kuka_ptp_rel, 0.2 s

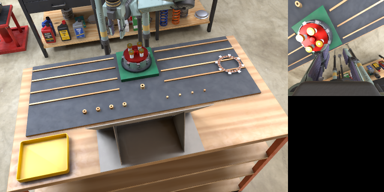R joints -56 108 46 128 46 109 121, 475 -68 192, 0 -1 -100, -47 -88 1, 39. Torso joints 564. Base. Camera 1438 -110 926, -60 10 -79, 20 98 -3

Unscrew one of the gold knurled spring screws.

PTP_REL {A1 -8.92, A2 0.29, A3 1.36, A4 -1.66, A5 1.26, A6 0.14, A7 16.06}
GRIP(30.8)
